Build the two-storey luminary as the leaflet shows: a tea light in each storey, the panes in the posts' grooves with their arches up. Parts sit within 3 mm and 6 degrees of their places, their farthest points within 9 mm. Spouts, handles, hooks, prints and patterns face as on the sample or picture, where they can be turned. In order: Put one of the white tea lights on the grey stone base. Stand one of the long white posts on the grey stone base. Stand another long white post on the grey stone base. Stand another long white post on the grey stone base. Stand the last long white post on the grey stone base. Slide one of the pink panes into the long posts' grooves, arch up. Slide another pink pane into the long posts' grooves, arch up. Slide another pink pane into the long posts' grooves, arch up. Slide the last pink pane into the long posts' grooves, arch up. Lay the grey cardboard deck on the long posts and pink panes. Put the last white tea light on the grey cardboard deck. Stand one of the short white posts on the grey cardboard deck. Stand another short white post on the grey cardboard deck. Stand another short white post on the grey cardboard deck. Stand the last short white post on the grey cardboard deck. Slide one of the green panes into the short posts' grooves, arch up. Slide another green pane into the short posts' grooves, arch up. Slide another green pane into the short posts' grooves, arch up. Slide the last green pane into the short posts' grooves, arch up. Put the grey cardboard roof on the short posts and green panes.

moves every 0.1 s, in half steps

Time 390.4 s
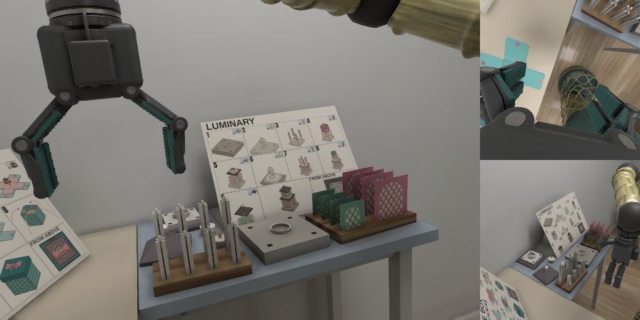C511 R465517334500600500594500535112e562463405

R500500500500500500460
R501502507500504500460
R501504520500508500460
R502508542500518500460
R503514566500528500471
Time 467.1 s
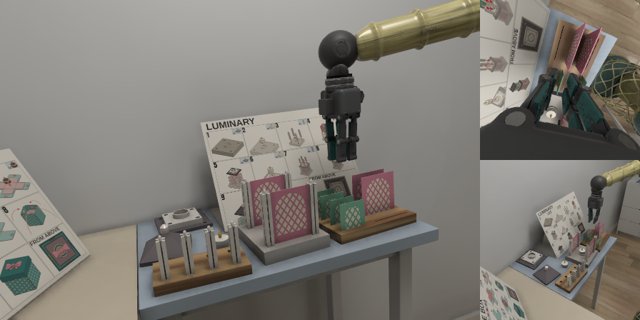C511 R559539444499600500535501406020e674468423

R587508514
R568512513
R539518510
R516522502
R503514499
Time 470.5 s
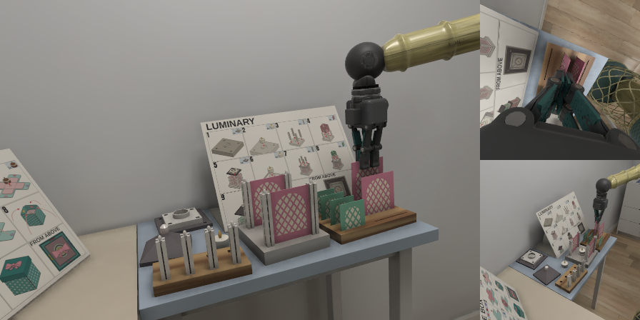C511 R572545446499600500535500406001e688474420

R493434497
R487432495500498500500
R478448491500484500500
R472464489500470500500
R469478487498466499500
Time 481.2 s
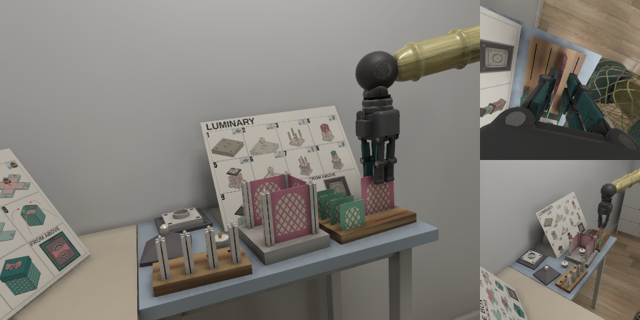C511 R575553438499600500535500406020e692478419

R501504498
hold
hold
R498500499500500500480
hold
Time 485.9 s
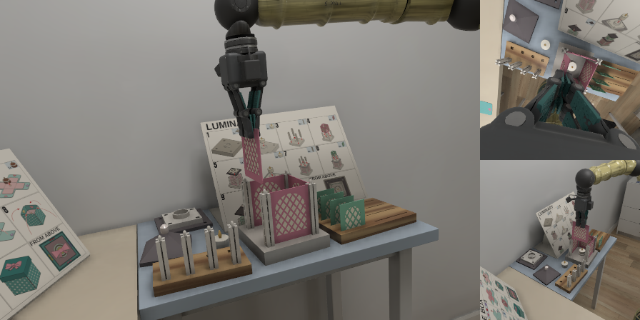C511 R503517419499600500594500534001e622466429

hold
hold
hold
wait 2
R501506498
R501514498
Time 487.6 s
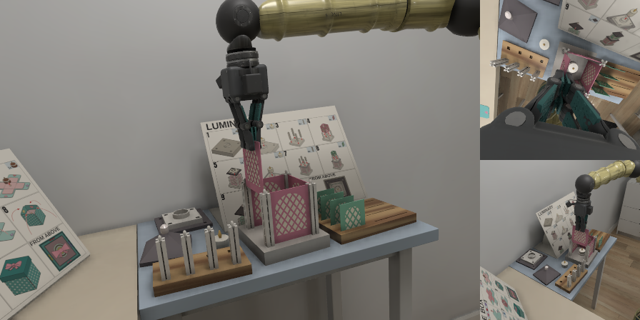C511 R503523418499600500594501534001e622468431

R500526500
R500544500500498500500
R498558499
R498564499
R500564500
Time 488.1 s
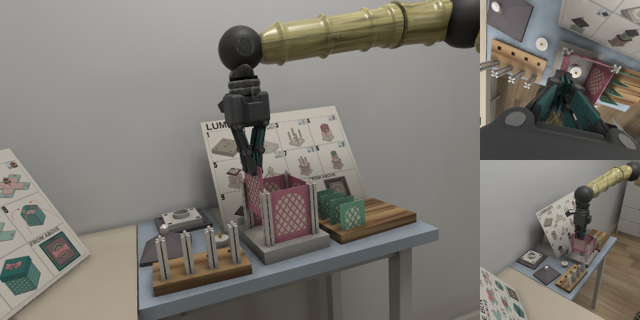C511 R502537418500600500594500535001e621474433

R501558498
R500548500
R500536500
R500524500
R500512500
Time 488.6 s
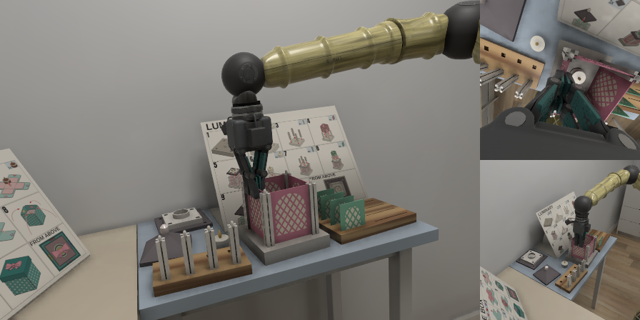C511 R502548418499600500594500535001e621479435

hold
hold
R500502500500500500510
hold
hold
hold
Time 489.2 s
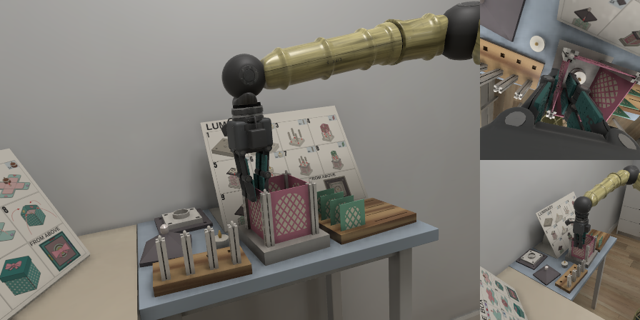C511 R502548418499600500594501535016e621480435

R499498497
hold
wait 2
R500486500
R499472502
R493456508
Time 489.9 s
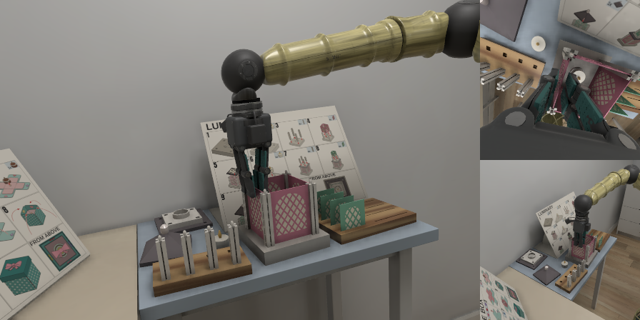C511 R502545418499600500594501535016e621478435

R480448518500500500540
R457452536500500500540
R437460554502500501540
R429464564502500501540
R427462567504500502540
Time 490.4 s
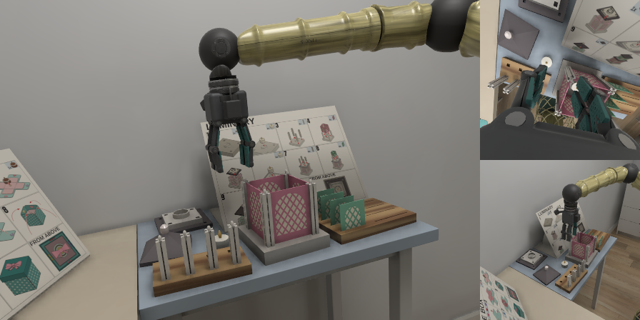C511 R490533430499600500594501535056e610475432

R424462568504500502540
R424462568504500502540
R424464569504500502540
R424462569506502502540
R425462567506502502531
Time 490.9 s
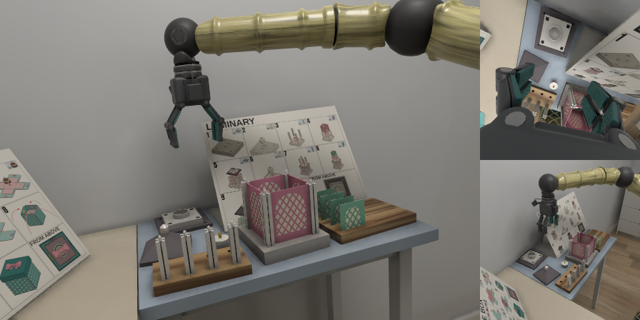C511 R469522449498600502594501535099e587475425

R425466567
R432484561504500500500
R441508554
R461544536
R479578520504500502500
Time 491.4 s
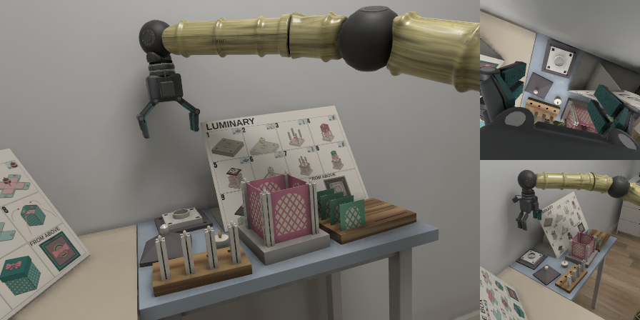C511 R453521464499600503594500534112e562482415

R493600508
R499608502
R500608500
R500606500
R501600498
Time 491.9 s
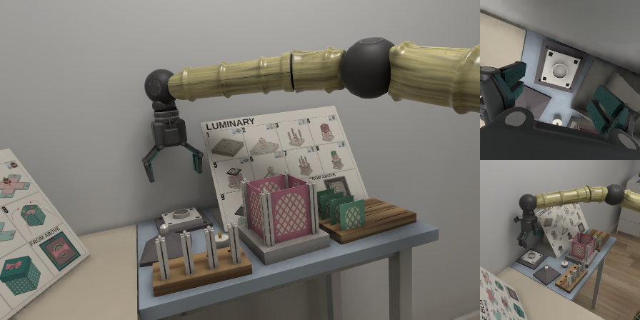C511 R451550465498600504594500534112e565495421

R501588498
R500562500
R500536500
R500514500
hold
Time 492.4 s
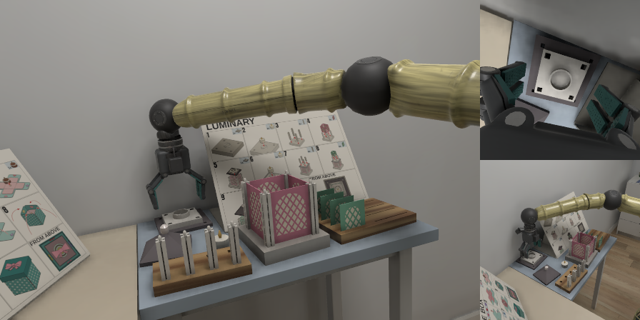C511 R451565465498600504594500534112e566503423

hold
hold
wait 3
R500510500
R500522500
R500538500
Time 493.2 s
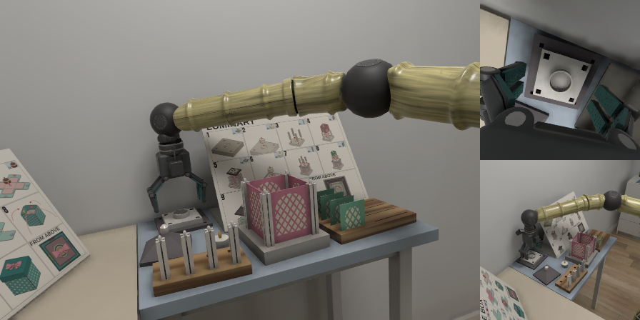C511 R451569465498600504594500534112e566504423

R502546501
R500540500
R500524500
R500512500
R500504500
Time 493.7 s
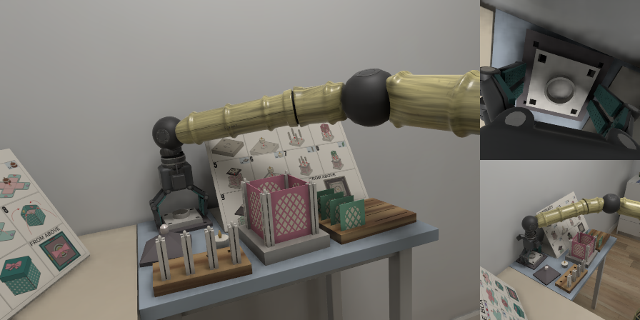C511 R452577465498600504594500534112e566509424

hold
R500500500502500501473
hold
hold
R499500497
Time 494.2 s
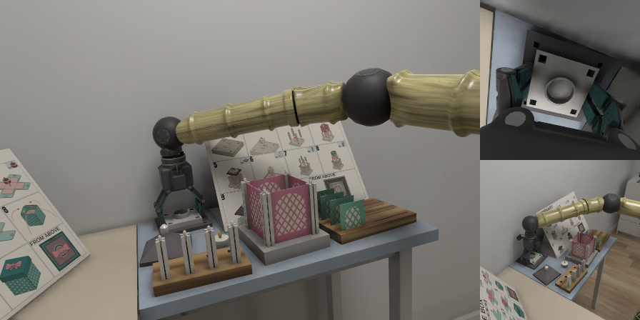C511 R452576465498600505594500534092e566508424

hold
hold
R500500500500500500492
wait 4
R500488500
R500470500
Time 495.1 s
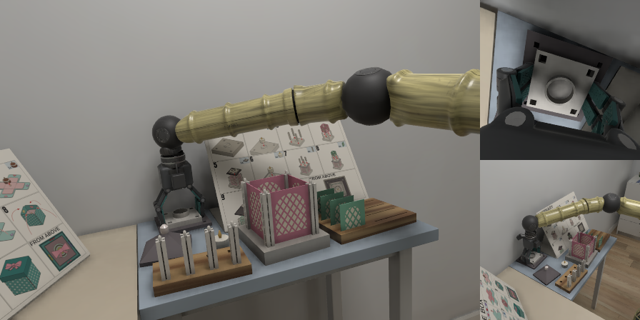C511 R451575465498600505594500534091e566508424

R500440500
R501416498
R500398500
R500392500498500499500
R500388500
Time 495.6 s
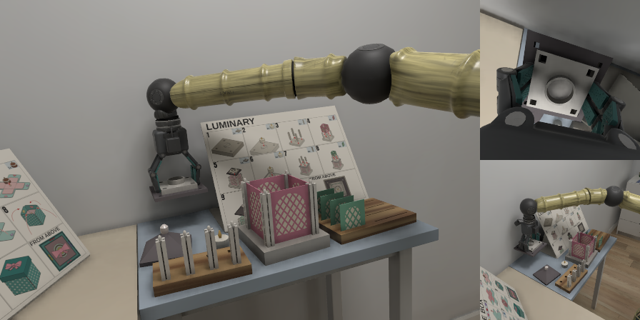C511 R451550465498600504594501535091e566497422

R500388500
R500390500
R501392498
R500390500
R503392499
